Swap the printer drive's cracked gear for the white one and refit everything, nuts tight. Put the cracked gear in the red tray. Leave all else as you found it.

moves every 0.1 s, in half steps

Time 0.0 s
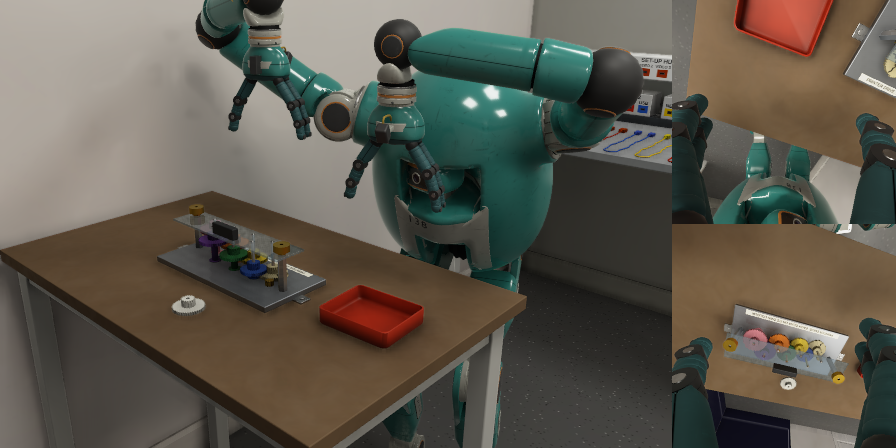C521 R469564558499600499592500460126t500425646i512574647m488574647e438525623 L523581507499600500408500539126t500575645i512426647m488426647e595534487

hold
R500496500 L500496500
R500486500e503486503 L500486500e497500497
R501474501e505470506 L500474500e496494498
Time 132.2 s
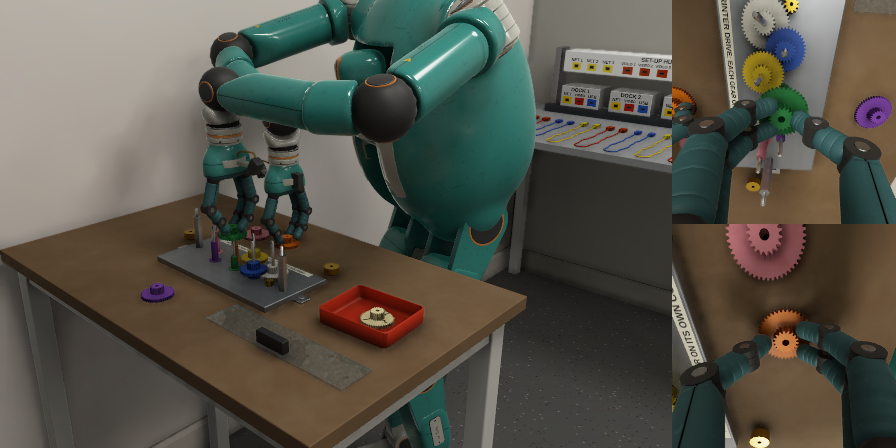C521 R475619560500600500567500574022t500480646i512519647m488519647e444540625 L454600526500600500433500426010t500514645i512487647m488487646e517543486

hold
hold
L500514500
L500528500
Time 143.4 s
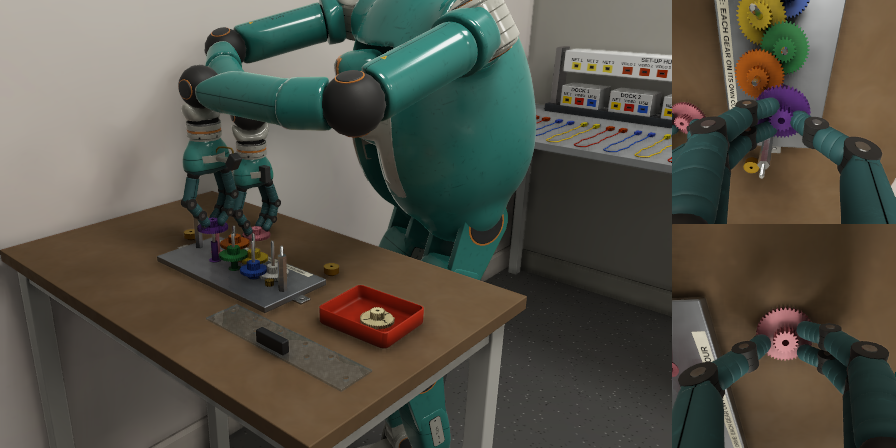C521 R458619572500600500567500574023t500480646i512519647m488519646e438538640 L444600535500600500433500426010t500514645i512488647m488487646e507543495

L501530499
L501530499
L500520500
L500512500
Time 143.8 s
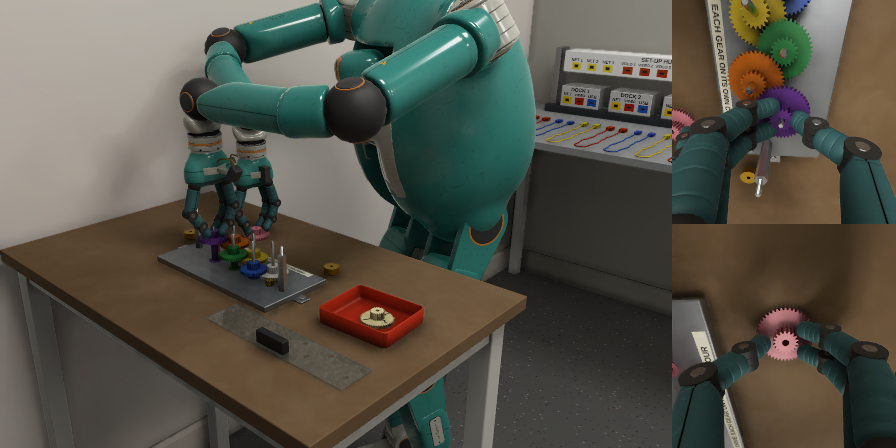C521 R458619572500600500567500574023t500480646i512519647m488519646e438538640 L444606535500600500433500426009t500514645i512488647m488487646e508545496

hold
hold
Rt500505500i500495500m500497501 Lt500493498i500506498m500506498
Ri500494500m500496501 Lt500498499i500502499m500502499
Rt500506500i500494500m500495500 Lt500501500i500499500m500499500
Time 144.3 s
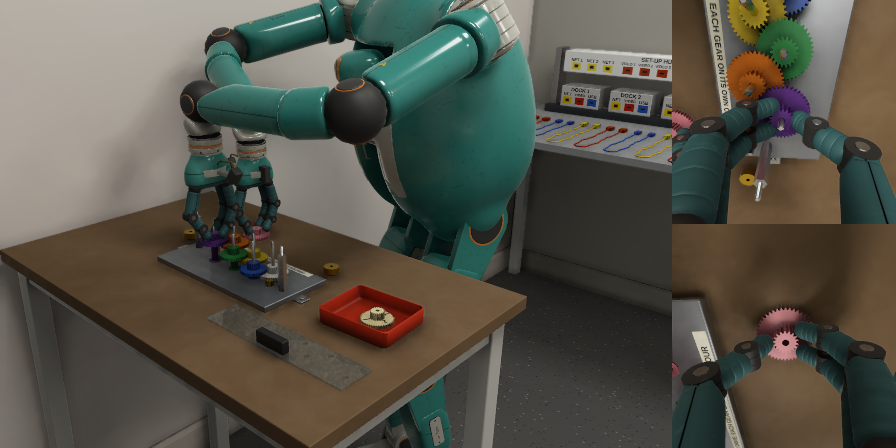C521 R458619572500600500567500574017t500483646i512516647m488518647e438538640 L444607535500600500433500426010t500514645i512488647m488486646e508546496

Rt500506500i500494500m500494500 Lt500502500i500498500m500498500
Rt500501500i500497500m500494500 Lt500503500i500497500m500497500
Rt500502499i500498499m500499499 Lt500504500i500496500m500496500
Rt500506498i500495498m500497498 Lt500506500i500492500m500493500
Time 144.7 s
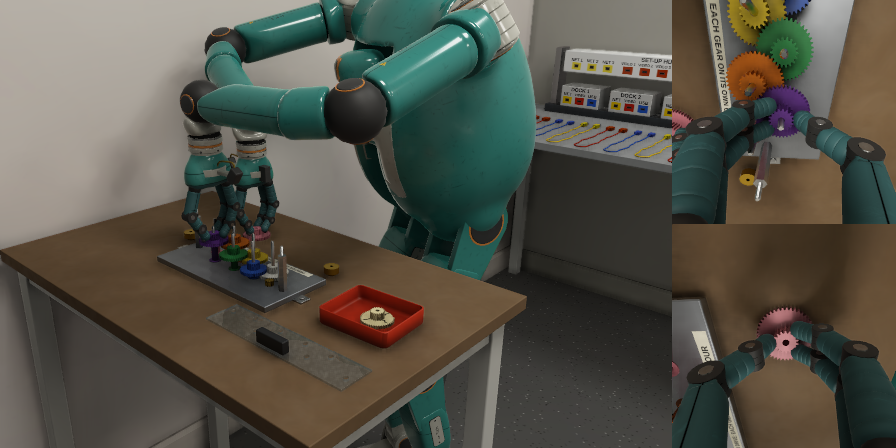C521 R458619572500600500567500574013t500484646i512514648m488513647e438538640 L444606535500600500433500426017t500518645i512485647m488483646e508545496

Rt500511496i500493497m500495497 Lm500495500
Rt500510496 Li500496500
Ri500492497m500494498
R500498500 L500498500
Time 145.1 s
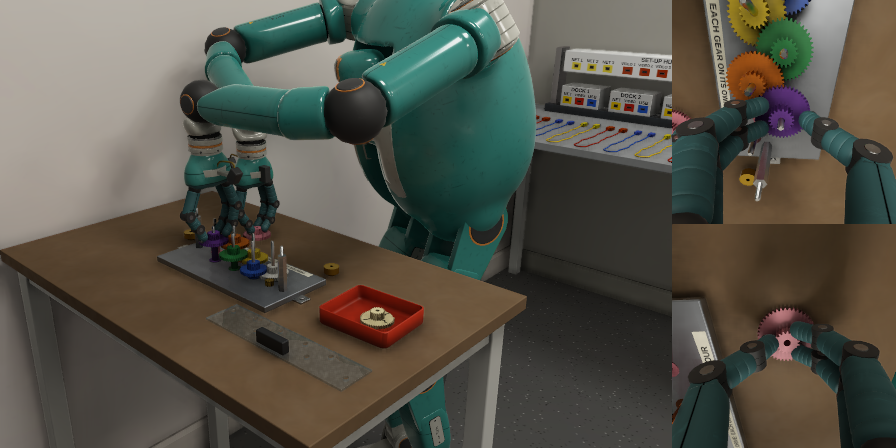C521 R458619572500600500567500574010t500487645i512513647m488514646e438538640 L444606535500600500433500426027t500522645i512479647m488479646e508546496

R500486500e496484498 L500486500
R499468499 L499472501
R495456491 L499464501
R488448481 L501462499
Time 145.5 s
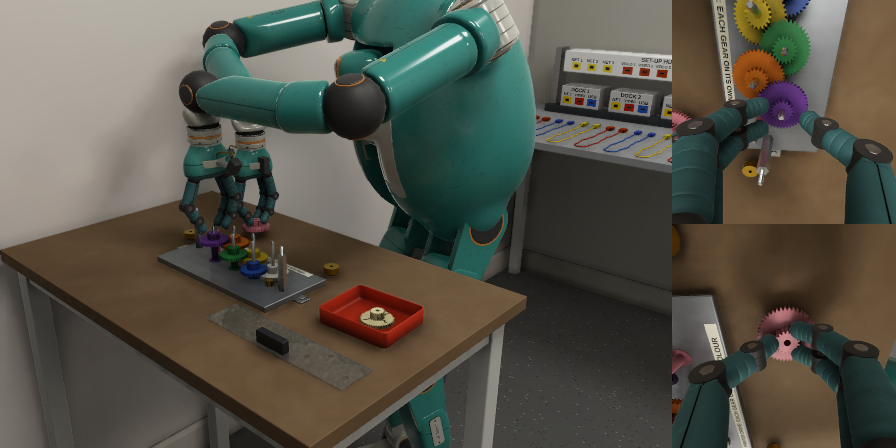C521 R458613571500600500567500574009t500487645i512513647m488513646e437534640 L444601535500600500433500426027t500522645i512479647m488478646e507543495

R478444463 L506472489
R468444443 L511484477
R460446428 L519494456
R456450421 L528500435
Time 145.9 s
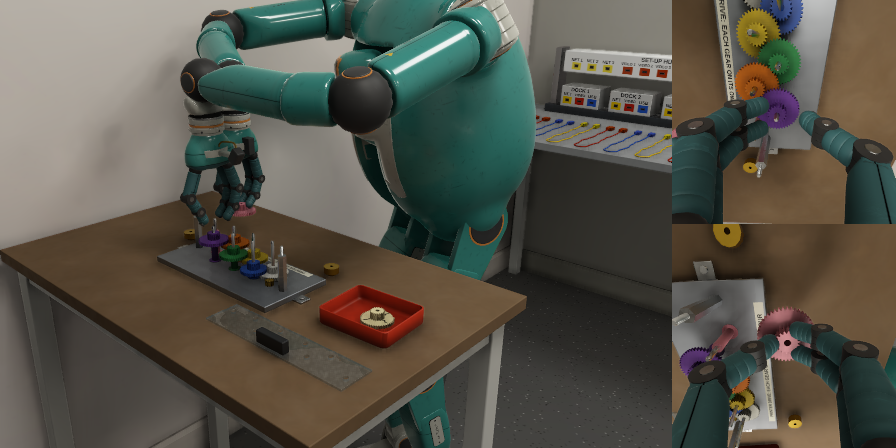C521 R451601560500600500567500574009t500487645i512513647m488513646e439528632 L446597530500600500433500426027t500522645i512479647m488478646e510541491

R459460424 L537506419
R464470436 L542510409
R474482456 L544514405
R484496474 L542518403
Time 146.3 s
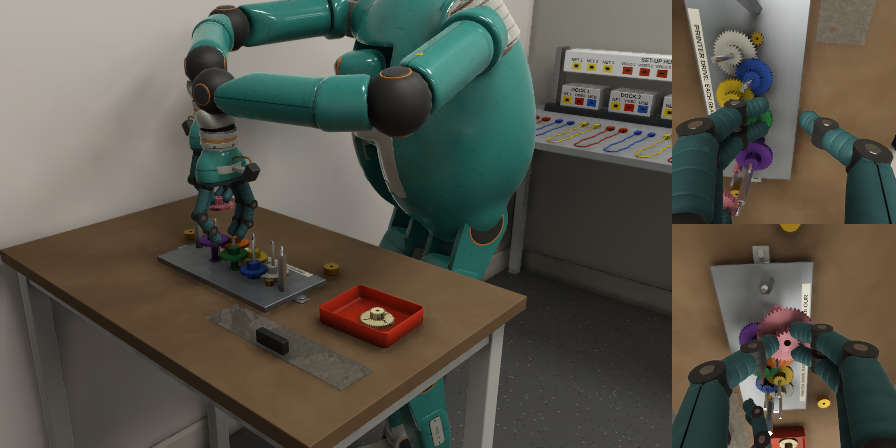C521 R443594547501600500567499574009t500487645i512513647m488513646e444525620 L455599511500600500433500426027t500522645i512479647m488478646e524539481

R492510488 L542520406
R499520496 L542522406
R500520500 L544522405
R500514500 L544524405
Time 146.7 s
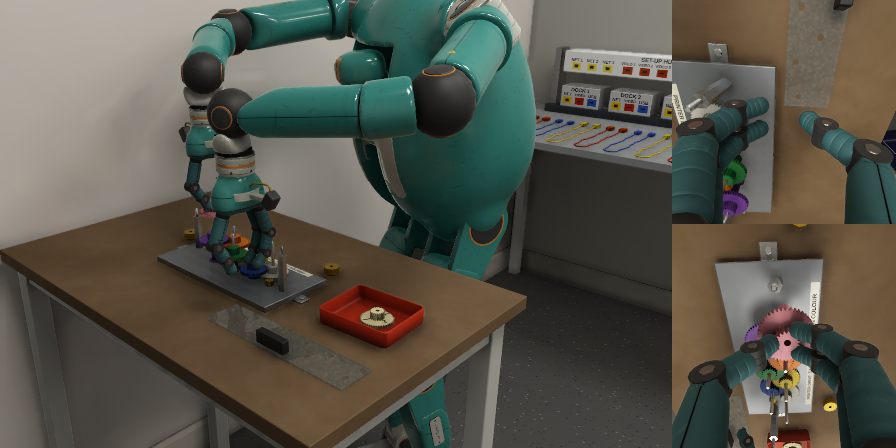C521 R442597545500600500567500574009t500487645i512513647m488513646e445527618 L464604490500600500433500426027t500522645i512479647m488478646e537538475

L544524405
L542522406
L539520414
L532520428
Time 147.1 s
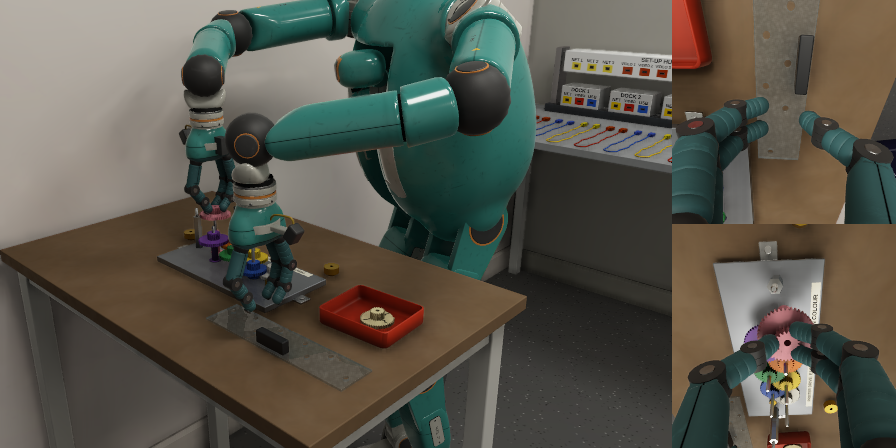C521 R442598545500600500567500574009t500487645i512513647m488513646e445528618 L472608472500600500433500426027t500522645i512479647m488478646e547537472

L523518450
L515514468
L506508486
L500504497
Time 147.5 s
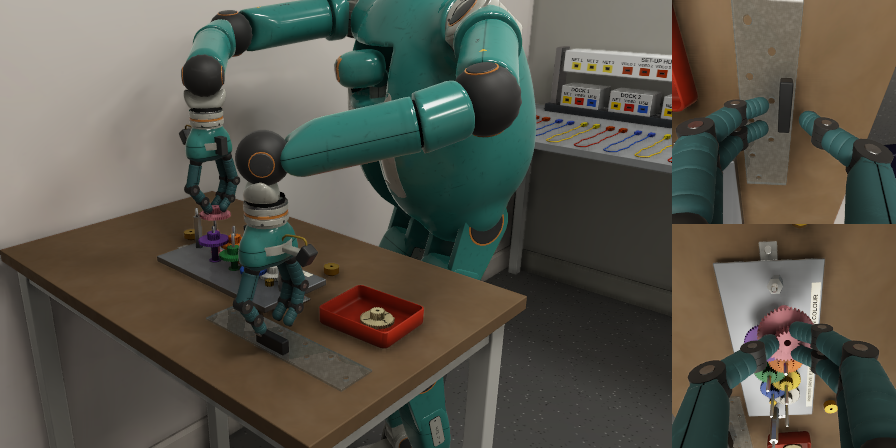C521 R442598545500600500567500574009t500487645i512513647m488513646e445528618 L477612462500600500433500426027t500522645i512479647m488478646e549537471

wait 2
L500500500
hold
L500502500
R499502499 L500516500
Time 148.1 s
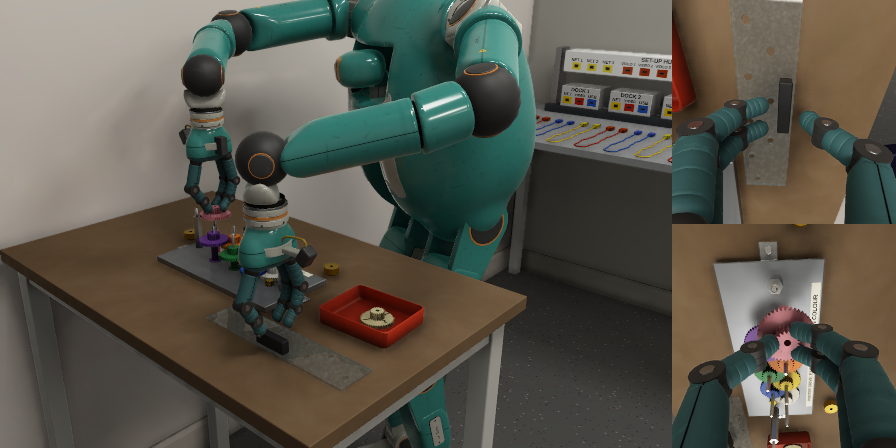C521 R442598545500600500567500574009t500487645i512513647m488513646e445528618 L477613462500600500433500426027t500522645i512479647m488478646e549537471

R497504497 L500530500
R499504499 L500532500
L500522500
R500502500 L500512500
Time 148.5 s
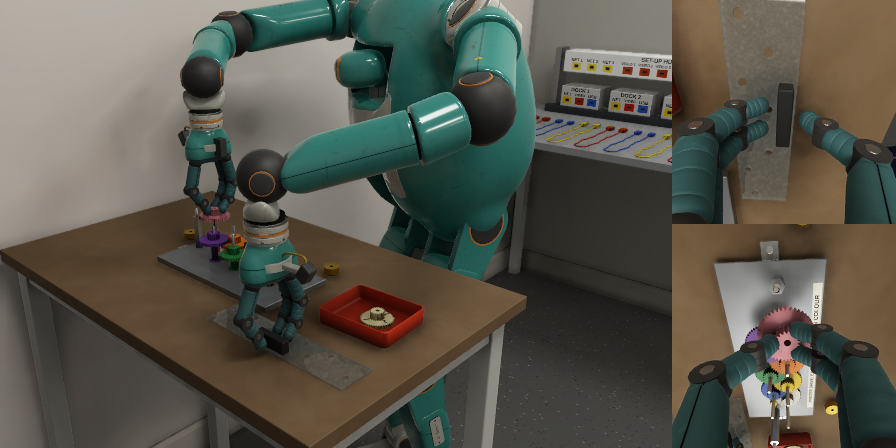C521 R442598545500600500567500574009t500487645i512513647m488513646e445528618 L476618462500600500433500426027t500522645i512479647m488478646e548540472

R500504500
R500506500
R500506500t500507498m500494498
R500508500
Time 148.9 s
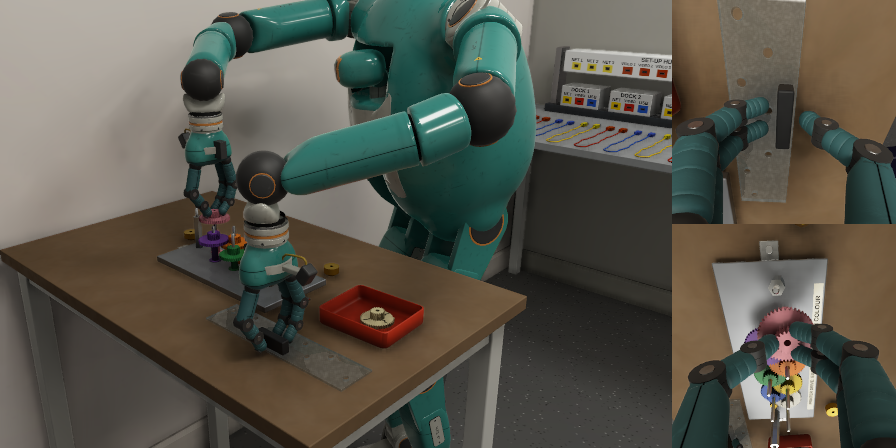C521 R442600545500600500567500574009t500487645i512513647m488513646e445529618 L477619462500600500433500426027t500522645i512479647m488478646e548540472

R500506500
R500504500
hold
hold
hold
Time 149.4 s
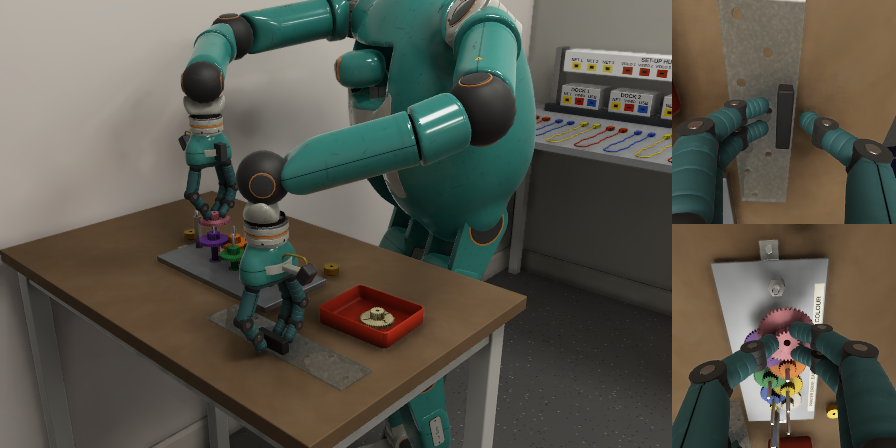C521 R442600545500600500567500574009t500487646i512513647m488513646e445529618 L477619462500600500433500426027t500522645i512479647m488478646e548540472

R500512500
R500522500
R500522500e503506497
R500516500
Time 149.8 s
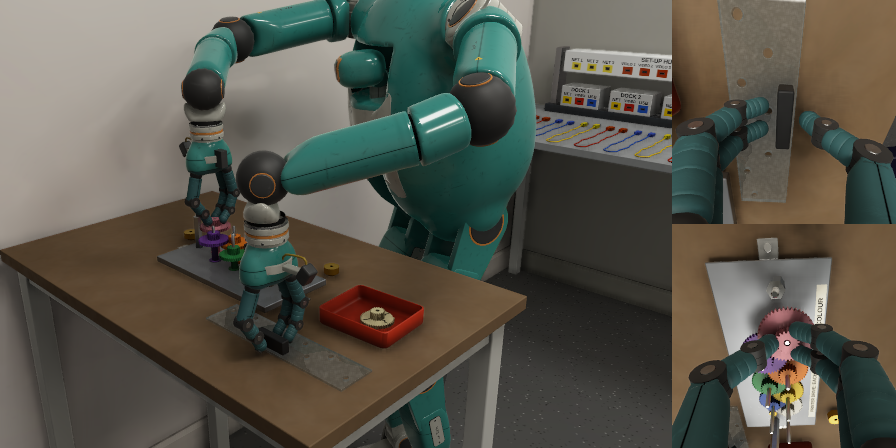C521 R442604545500600500567500574009t500487646i512513647m488513646e446531617 L477619462500600500433500426027t500522645i512479647m488478646e548540472

hold
hold
hold
Rt500504499i500497499m500497499 Lt500495500i500505500m500504500
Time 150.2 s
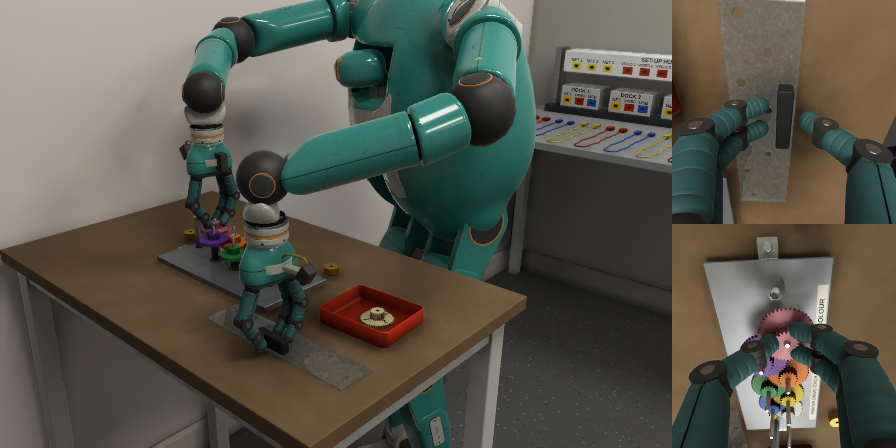C521 R442605545500600500567500574009t500487646i512513647m488513646e446531617 L477619462500600500433500426027t500522645i512479647m488478646e548540472

Rt500501500i500499500m500499500
Rt500499500i500502500m500502500 Li500505500m500504500
Rt500497500i500503500m500503500 Lt500495500i500506500m500504500
Rt500496500i500504500m500504500 Lt500495500i500506500m500504500
